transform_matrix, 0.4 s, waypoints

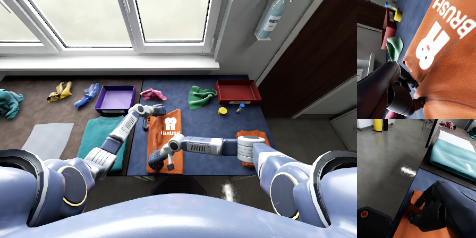R 214 120 15, -34 0 -94, 0 100 0, 0, tips 16 36 125, 16 58 125, 6 44 74, -10 41 66, -21 39 60. L 576 125 15, 48 7 -88, -16 99 0, 5, tips 15 -30 124, 16 -58 126, 7 -43 74, -10 -40 66, -22 -40 59. Base. Head 0 60. Camera 98 0 776, 50 0 -87, 0 -100 0
right matrix: -0.939 -0.001 -0.343 0.214 -0.002 1.000 0.003 0.120 0.343 0.004 -0.939 0.015; gripper: 0.000; thumb: 0.016 0.036 0.125; index: 0.016 0.058 0.125; middle: 0.006 0.044 0.074; ring: -0.010 0.041 0.066; little: -0.021 0.039 0.060
left matrix: -0.864 -0.159 0.478 0.576 -0.142 0.987 0.073 0.125 -0.484 -0.005 -0.875 0.015; gripper: 0.005; thumb: 0.015 -0.030 0.124; index: 0.016 -0.058 0.126; middle: 0.007 -0.043 0.074; ring: -0.010 -0.040 0.066; little: -0.022 -0.040 0.059
base: 0.000 0.000 0.000
head: 0.001 1.051

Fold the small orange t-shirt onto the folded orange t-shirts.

right matrix: -0.940 -0.004 -0.342 0.213 -0.002 1.000 -0.006 0.118 0.342 -0.005 -0.940 0.011; gripper: 0.001; thumb: 0.015 0.043 0.124; index: 0.015 0.059 0.125; middle: 0.006 0.043 0.074
left matrix: -0.867 -0.158 0.473 0.575 -0.140 0.987 0.073 0.124 -0.478 -0.003 -0.878 0.012; gripper: 0.000; thumb: 0.015 -0.039 0.125; index: 0.017 -0.051 0.126; middle: 0.006 -0.043 0.074; ring: -0.010 -0.040 0.065; little: -0.021 -0.040 0.059
